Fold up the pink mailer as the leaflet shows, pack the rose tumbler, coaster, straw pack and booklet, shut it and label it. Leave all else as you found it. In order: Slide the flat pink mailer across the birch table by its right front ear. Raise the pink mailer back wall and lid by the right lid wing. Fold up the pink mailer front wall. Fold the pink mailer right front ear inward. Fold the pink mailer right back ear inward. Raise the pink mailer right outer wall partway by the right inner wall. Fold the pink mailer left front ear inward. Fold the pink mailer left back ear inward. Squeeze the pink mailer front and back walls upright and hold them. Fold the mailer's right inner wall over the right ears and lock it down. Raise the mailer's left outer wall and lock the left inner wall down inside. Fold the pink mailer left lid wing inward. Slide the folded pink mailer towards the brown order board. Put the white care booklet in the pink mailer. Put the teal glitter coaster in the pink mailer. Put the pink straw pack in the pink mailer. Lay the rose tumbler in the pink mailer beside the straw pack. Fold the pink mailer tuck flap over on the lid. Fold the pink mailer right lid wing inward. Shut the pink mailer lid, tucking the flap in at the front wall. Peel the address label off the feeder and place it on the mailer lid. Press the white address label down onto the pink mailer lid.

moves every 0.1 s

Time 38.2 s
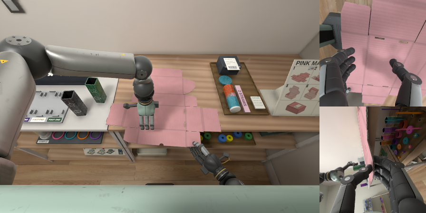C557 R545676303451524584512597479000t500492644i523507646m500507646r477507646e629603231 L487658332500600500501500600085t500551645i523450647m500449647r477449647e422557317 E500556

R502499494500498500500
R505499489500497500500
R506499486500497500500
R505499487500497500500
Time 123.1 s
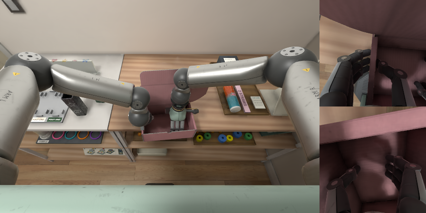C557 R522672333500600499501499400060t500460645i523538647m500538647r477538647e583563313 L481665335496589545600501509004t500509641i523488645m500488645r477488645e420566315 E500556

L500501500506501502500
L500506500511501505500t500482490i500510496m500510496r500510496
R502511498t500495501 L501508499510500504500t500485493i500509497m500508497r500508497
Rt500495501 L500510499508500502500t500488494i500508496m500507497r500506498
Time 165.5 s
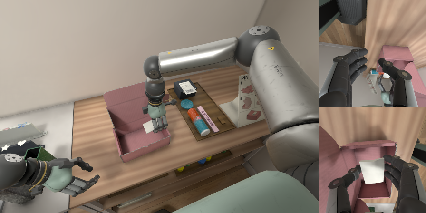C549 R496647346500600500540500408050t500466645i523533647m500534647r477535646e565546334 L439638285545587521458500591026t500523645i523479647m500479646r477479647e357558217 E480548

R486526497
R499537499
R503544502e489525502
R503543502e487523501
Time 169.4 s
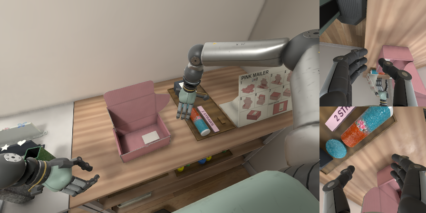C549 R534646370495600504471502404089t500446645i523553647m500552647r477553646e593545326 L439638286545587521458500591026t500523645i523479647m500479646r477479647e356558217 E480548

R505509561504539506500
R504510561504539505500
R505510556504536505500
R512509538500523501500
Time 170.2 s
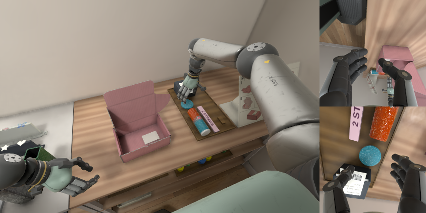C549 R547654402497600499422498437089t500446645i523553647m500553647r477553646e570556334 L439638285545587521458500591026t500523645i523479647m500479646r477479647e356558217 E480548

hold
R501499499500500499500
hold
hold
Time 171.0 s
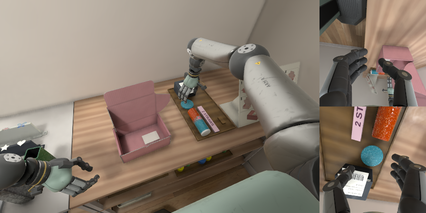C549 R547654402499600499422498437089t500446645i523553647m500553647r477553646e566558334 L439638285546587521458500591026t500523645i523479647m500479646r477479647e357558217 E480548

hold
hold
hold
R501502498i500499500r500499500
R501520498t500498500i500502500m500502500r500502500
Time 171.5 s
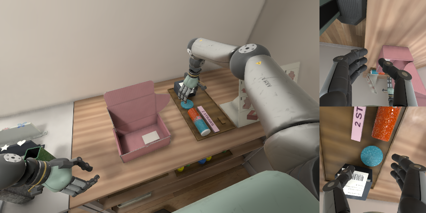C549 R547655402499600499422498437089t500446645i523553647m500553647r477553646e566558334 L439638285545587521458500591026t500523645i523479647m500479646r477479647e357558217 E480548

R502538499
R502538499m500502500
R501529499
R500519498t500499500
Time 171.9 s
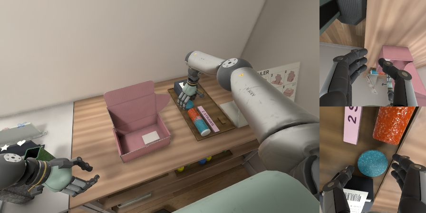C549 R548670402499600498422498437092t500444645i523554647m500554647r477554647e558569334 L439638285545587521458500591026t500523645i523479647m500479646r477479647e357558217 E480548

R500511497
R501504498
hold
hold
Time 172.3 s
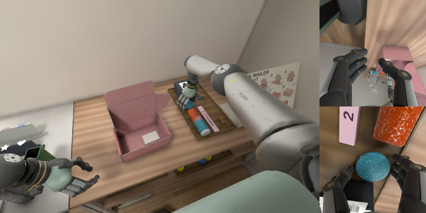C549 R548673403498600499422498437094t500444645i523554647m500555647r477554647e555572333 L439638285545587521458500591026t500523645i523479647m500479646r477479647e357558217 E480548

R500499497t500502500i500499500m500499500r500498500
Rt500505500i500496500m500496500r500495500
Rm500495500r500495500
Ri500496500r500495500
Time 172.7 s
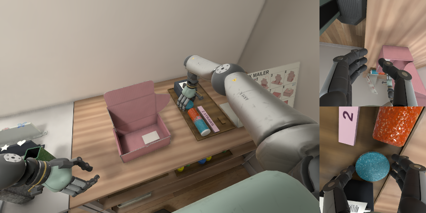C549 R548673402498600499422498437088t500447645i523552647m500553647r477551646e556572333 L439638285546587521458500591026t500523645i523479647m500479646r477479647e357558217 E480548

Rt500502500i500496500m500495500r500495500
Rt500502500i500496500m500495500r500495500
Rt500502500i500496500m500495500r500494500
Rt500503500i500496500m500495500r500494500
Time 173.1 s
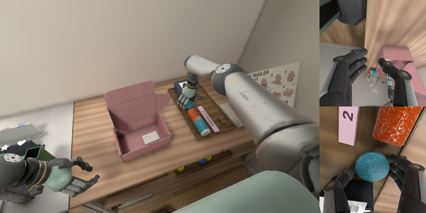C549 R548673403498600499422498437080t500449645i523547647m500547647r477546646e556572333 L439638285546587521458500591026t500523645i523479647m500479646r477479647e357558217 E480548

Rt500504500i500496500m500495500r500494500
Rt500499500i500496500m500501500r500495500
Ri500495500m500501500r500495500
Ri500495500r500495500
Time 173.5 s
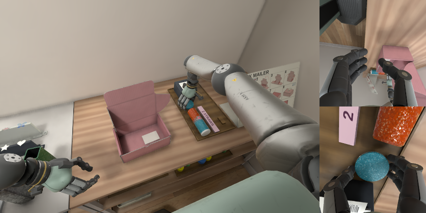C549 R548673403499600499422498437081t500448645i523542647m500547647r477540646e556572333 L439638285546587521458500591026t500523645i523479647m500479646r477479647e357558217 E480548

Ri500495500r500500501
Ri500495500r500501500
Ri500495500
Rt500506500i500499500m500499500r500498500
Rt500510500i500498499m500497500r500496500
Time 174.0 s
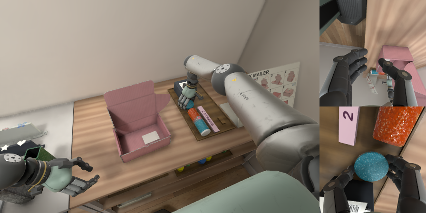C549 R548673402499600499422498437081t500448645i523538647m500547647r477540647e556572333 L439638285546587521458500591026t500523645i523479647m500479646r477479647e357558217 E480548

Rt500513500i500497499m500495500r500495500
Ri500494499
Ri500493500m500495500r500494500
hold
Ri500493499
Rr500494499
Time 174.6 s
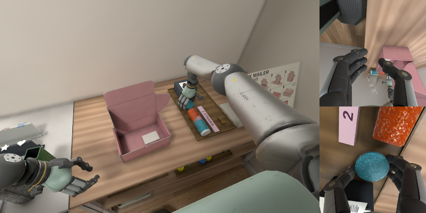C549 R548673402499600499422498437077t500451645i523539647m500546647r477540647e556572333 L439638285545587521458500591026t500523645i523479647m500479646r477479647e357558217 E480548

hold
hold
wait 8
R501499497
R502499496
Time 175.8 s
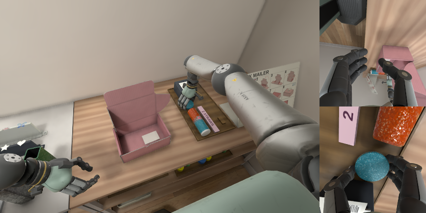C549 R548674402499600499422498437077t500451645i523539646m500546647r477539647e556572333 L439638285546587521458500591026t500523645i523479647m500479646r477479647e357558217 E480548

hold
hold
hold
R501493497
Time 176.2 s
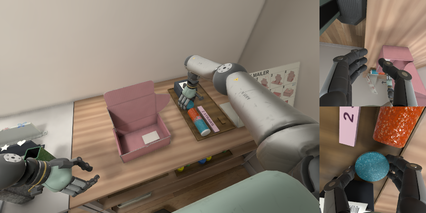C549 R548673402499600499422498437077t500451645i523539646m500546647r477539647e557572333 L439638285545587521458500591026t500523645i523479647m500479646r477479647e357558217 E480548

R501486497
R501475495
R502467493
R503462493
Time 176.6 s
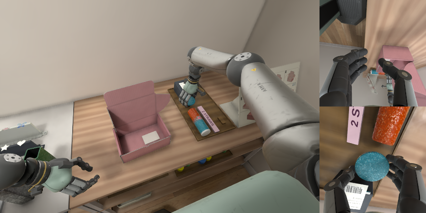C549 R548662401499600499422498437077t500451645i523539646m500546647r477539647e565564334 L439638285546587521458500591026t500523645i523479647m500479646r477479647e357558217 E480548

R502464493
R501477495
hold
R500499498
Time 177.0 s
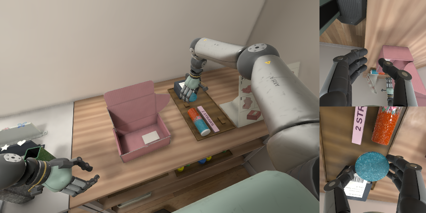C549 R549654400499600499422498437077t500451645i523539646m500546647r477539647e571557334 L439638285545587521458500591026t500523645i523479647m500479646r477479647e357558217 E480548

hold
R498498497
R485490489504495502500
R472482479508489504500
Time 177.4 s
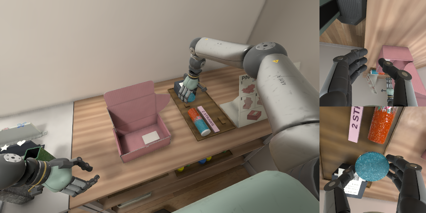C549 R544652397497600503426499433077t500451645i523539646m500546647r477539647e575556332 L439638285546587521458500591026t500523645i523479647m500479646r477479647e357558217 E480548

R478482466506480503500
R488488456502472501500
R493492452499468500500
R494494453498467499500e519490492
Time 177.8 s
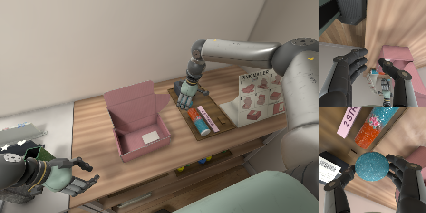C549 R538647380494600504460501409077t500451645i523539646m500546647r477539647e590551328 L439638285545587521458500591026t500523645i523479647m500479646r477479647e356558217 E480548

R494494454499467499500e514489493
R492493453499467499500
R489494456499468499500
R485495460499469499500
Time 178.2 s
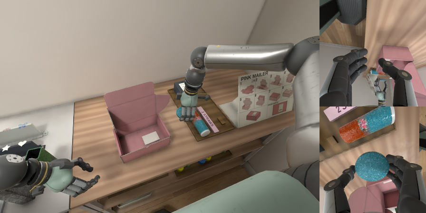C549 R533646360495600500509501400077t500451645i523539646m500546647r477539647e596548325 L439640285545587521458500591026t500523645i523479647m500479646r477479647e356559218 E480548

R475495463499476499500
R464496465499484500500
R453498471499490500500e464497515
R446499478500495500500e454498517
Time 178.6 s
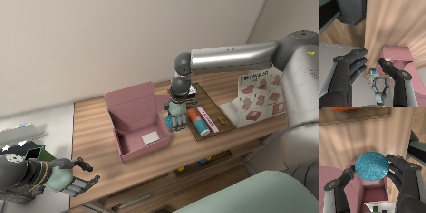C549 R516645347495600498531500405077t500451645i523539646m500546647r477539647e588547328 L439639285545587521458500591026t500523645i523479647m500479646r477479647e356559218 E480548

R442500482500497500500e450501516
R443500483500497500500e448503513
R443500483500497501500e446502509
R442500483500497501500e443501505
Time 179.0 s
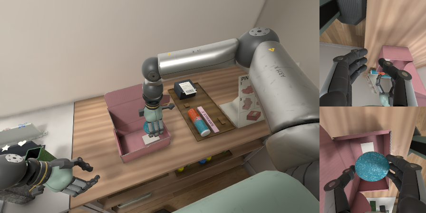C549 R490645340495600498535500406077t500451645i523539646m500546647r477539647e565547334 L439639285545587521458500591026t500523645i523479647m500479646r477479647e357558217 E480548

R444501484500497500500
R447503485500497501500
R463514489500497501500
R483525495
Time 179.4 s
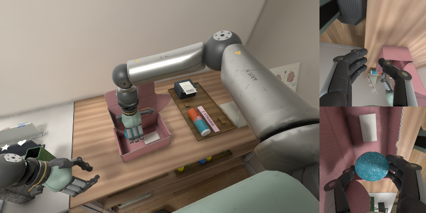C549 R471649335496600498539499408077t500451645i523539646m500546647r477539647e544549335 L440638285546586521458500591026t500523645i523479647m500479646r477479647e358558218 E480548

R496537499
R501544501
R502544502
R501540501
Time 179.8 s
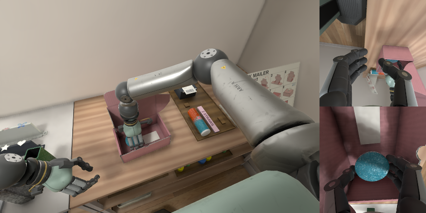C549 R469668335495600497539499408077t500451645i523539646m500546647r477539647e539560334 L439638285545587521458500591026t500523645i523479647m500479646r477479647e357558217 E480548

R501529500
R501518500t500508500i500495500m500496500r500496500
R501509499t500503500i500498500m500499500r500498500
Rt500499500i500501500m500501500r500501500
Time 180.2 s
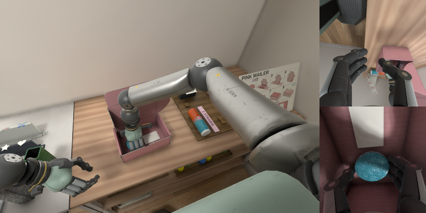C549 R469675336495600498539500408078t500450645i523540647m500546647r477540647e538566333 L439638285546587521458500591026t500523645i523479647m500479646r477479647e357558217 E480548

hold
Rt500499500i500501500m500501500r500501500
Ri500502500m500502500r500501500
Rt500497500i500504500m500503500r500503500
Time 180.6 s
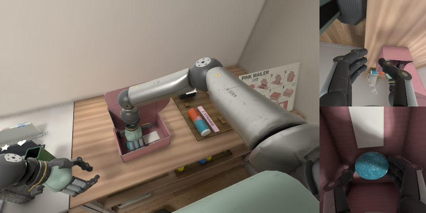C549 R469675336495600498539500408082t500448645i523541646m500548647r477541647e538566333 L439638285546587521458500591026t500523645i523479647m500479646r477479647e357558217 E480548

Rt500494500i500510500m500507500r500509500
Rt500493500i500517500m500507500r500512500
Rt500496500i500516499m500505500r500510500
Rt500499500m500501500
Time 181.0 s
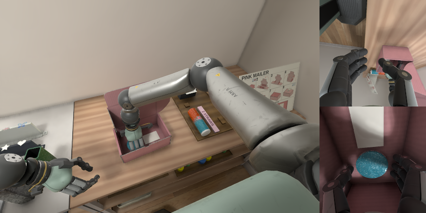C549 R469675336495600498539500408094t500443645i523557646m500554647r477553647e538566333 L439638285546587521458500591026t500523645i523479647m500479646r477479647e357558217 E480548

Rt500501500i500501500
Ri500497501
Ri500496501
Ri500497500
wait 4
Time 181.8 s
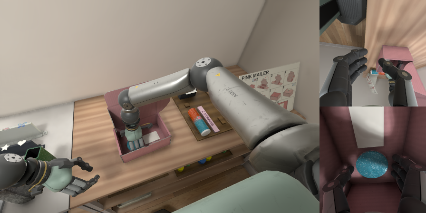C549 R469675336495600498539500408092t500444645i523554647m500554647r477554647e538566333 L439638285546587521458500591026t500523645i523479647m500479646r477479647e357558217 E480548

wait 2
R502499500
R502500501
R501500502
R501499500
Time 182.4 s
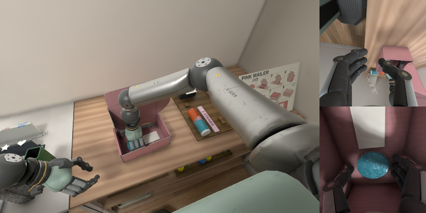C549 R469675336495600498539500408092t500444645i523554646m500554647r477554647e538566333 L439638285546587521458500591026t500523645i523479647m500479646r477479647e357558217 E480548

hold
hold
R501474500
R501449500
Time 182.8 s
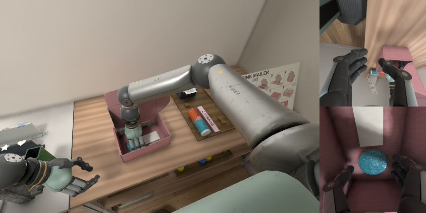C549 R469667336495600498539500408092t500444645i523554646m500554647r477554647e539564333 L439638285546587521458500591026t500523645i523479647m500479646r477479647e357558217 E480548

R502439499
R506443499t500501500i500498500m500499500r500499500e511465503
R523459505500504499500t500505500i500494500m500495500r500495500e522471503
R543476510500508499500t500508500i500491500m500492500r500492500e539482503
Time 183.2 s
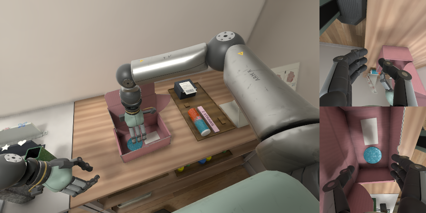C549 R476647338495600499536500407087t500446645i523551646m500551647r477551647e546550335 L440639285546586521458500591026t500523645i523479647m500479646r477479647e357559218 E480548

R555488513499510500500t500511500i500489500m500490500r500490500
R559495514499510500500t500509500i500489500m500489500r500489500
R558497514500510500500t500507500i500489500m500488500r500488500
R557497513500511499500t500506500i500489500m500488500r500488500
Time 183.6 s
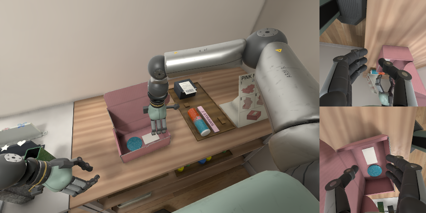C549 R501644344495600499520500402065t500456645i523538646m500538647r477538647e570548334 L439638285546587521458500591026t500523645i523479647m500479646r477479647e356558217 E480548

R557497513500511499500t500506500i500488500m500488500r500488500
R556498513500510499500t500508500i500495500m500494500r500495500e547497486
R557500516500510499500t500509500i500495500m500495500r500495500e543498484
R555500518500512500500t500511500i500496500m500496500r500496500e541501482
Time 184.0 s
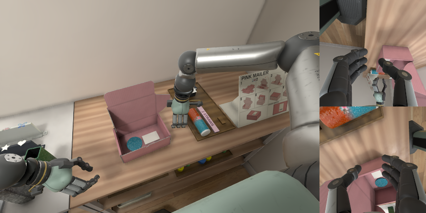C549 R526644351496600500504500400048t500464645i523529646m500529647r477529647e591547327 L439638285546587521458500591026t500523645i523479647m500479646r477479647e357558217 E480548

R550502518500522501500t500502500i500498500m500498500r500497500e536505482
R543504518501532503500t500505499i500496500m500495499r500495499e534507481
R538505518502538504500t500503500i500499500m500499500r500499500
R537506519502541504500t500502500r500499500
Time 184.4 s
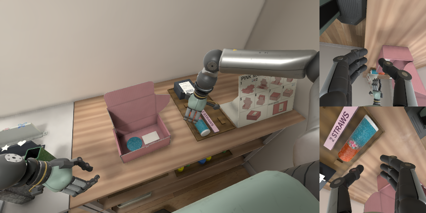C549 R545646359492600504455500411039t500469645i523526646m500526646r477526646e607550318 L439639285545587521458500591026t500523645i523479647m500479646r477479647e356558217 E480548

R535507521502542504500t500505499i500498500m500498500r500498500
R535508521502542504500t500503500i500501500m500501500r500501500
R535508521502541504500t500502500i500501500m500501500r500501500
R537509521501539503500i500501500m500501500
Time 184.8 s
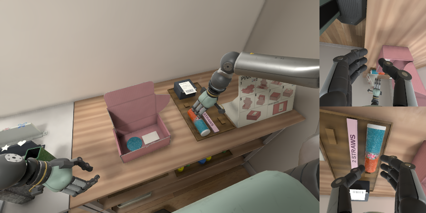C549 R560650369491599512411498454037t500472645i523527646m500527647r477526647e615554311 L439639285545587521458500591026t500523645i523479647m500479646r477479647e356558217 E480548

R542512521494524498500e494500506
R544513520486508494500
R528508513489501495500
R508503503
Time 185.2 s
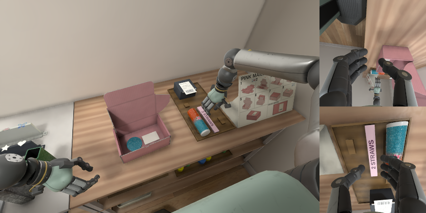C549 R575655375497600499405497468037t500472645i523527646m500527647r477526647e610555315 L439639285545587521458500591026t500523645i523479647m500479646r477479647e356558217 E480548

R500498498500499499500
R500497497
R500501498500500501500t500499500i500501500m500501500r500502500
R502518499498500505500
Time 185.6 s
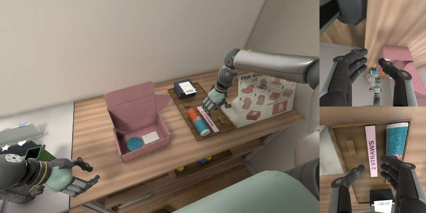C549 R575656375496600499405496468038t500472645i523527646m500527647r477527647e610555316 L439639285545587521458500591026t500523645i523479647m500479646r477479647e356559218 E480548

R504534500496500510500r500501500
R504538499497500509500t500499500i500501500
R503531499499500506500
R501522498500499502500
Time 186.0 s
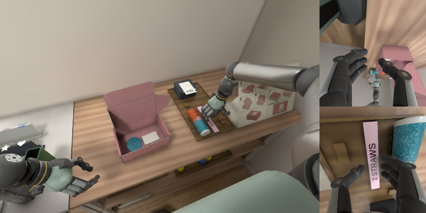C549 R576672375485599495407484468039t500471645i523528646m500528647r477528647e608562316 L439639285545587521458500591026t500523645i523479647m500479646r477479647e356558217 E480548

R501515499501500498500
R503507500502500496500
R506502501503500494500t500501500i500498500m500498500r500498500
R506502501503500493500t500501500i500499500
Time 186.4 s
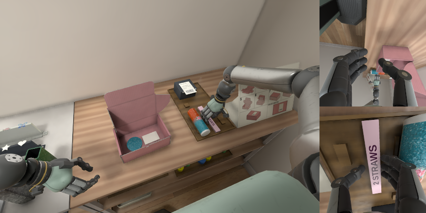C549 R578675376492600498406492467036t500473644i523527646m500527647r477527647e607564318 L439639286545587521458500591026t500523645i523479647m500479646r477479647e357559218 E480548

R504502500502500492500t500504499i500497499m500497499r500497499
R503502499501500495500t500499501i500499500m500499500r500499500
R501500499501500498500
Rt500496502
